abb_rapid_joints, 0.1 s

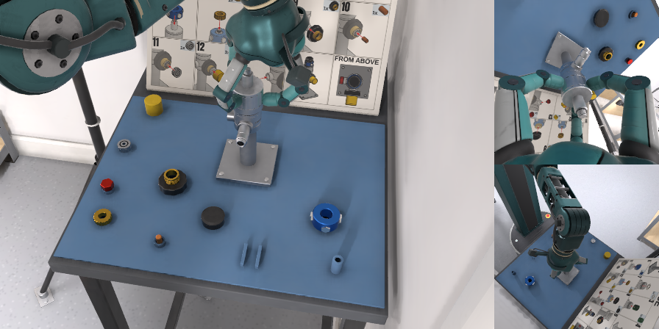R joints 24 42 53 -23 -82 -120, 554 -223 138, -3 24 -97, -10 96 24, 39, tips 0 -30 136, 22 13 135, -24 14 136. Torso joints 829. Base. Camera 14 -358 613, 65 16 -74, 23 -97 -1
MoveAbsJ [23.9,42.0,53.0,-22.6,-82.0,-119.5], vmax, fine, tool0;
g_MoveTo 38.7;
Set_thumb [0.0,-30.0,136.3];
Set_index [21.9,12.6,135.3];
Set_middle [-23.9,13.8,135.9];
Set_torso [829.2];
Set_base [0.0,0.0,0.0];

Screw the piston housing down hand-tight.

MoveAbsJ [23.9,44.6,48.0,-25.7,-90.7,-95.9], vmax, fine, tool0;
g_MoveTo 24.2;
Set_thumb [0.0,-19.6,131.6];
Set_index [9.3,5.5,126.9];
Set_middle [-8.5,5.2,126.5];
Set_base [-0.1,0.0,0.0];
